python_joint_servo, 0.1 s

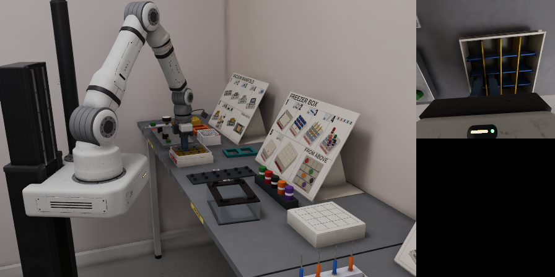R joints -65 34 117 0 29 41, 255 426 880, 0 -1 -100, 41 -91 0, 13. Torso joints 530. Base. Camera 554 -1178 1410, -12 95 -28, 99 12 -3
arm.servo_j([-1.141, 0.601, 2.035, -0.001, 0.512, 0.714])
arm.gripper.move(0.013)
torso.move(0.530)
base.move(0.000, 0.000, 0.000)

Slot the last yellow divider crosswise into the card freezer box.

arm.servo_j([-1.140, 0.602, 2.033, 0.005, 0.516, 0.709])
arm.gripper.move(0.017)
